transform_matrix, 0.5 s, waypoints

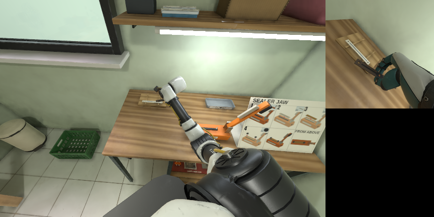R 534 -411 921, 3 -2 -100, 92 -39 4, 14, tips 15 33 124, 23 62 125, 7 62 125, -10 43 56, -22 41 51. Base. Head -34 45. Camera 76 -49 1449, 56 -39 -73, -56 -83 2
matrix: 0.386 0.922 0.031 0.534 0.923 -0.385 -0.020 -0.411 -0.007 0.037 -0.999 0.921; gripper: 0.014; thumb: 0.015 0.033 0.124; index: 0.023 0.062 0.125; middle: 0.007 0.062 0.125; ring: -0.010 0.043 0.056; little: -0.022 0.041 0.051
base: 0.000 0.000 0.000
head: -0.595 0.787

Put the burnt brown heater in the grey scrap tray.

matrix: 0.688 0.725 -0.002 0.467 0.724 -0.687 -0.059 -0.595 -0.044 0.039 -0.998 0.904; gripper: 0.000; thumb: 0.016 0.040 0.122; index: 0.023 0.059 0.124; middle: 0.006 0.057 0.123; little: -0.021 0.041 0.052
base: 0.000 0.000 0.001
head: -0.592 0.788
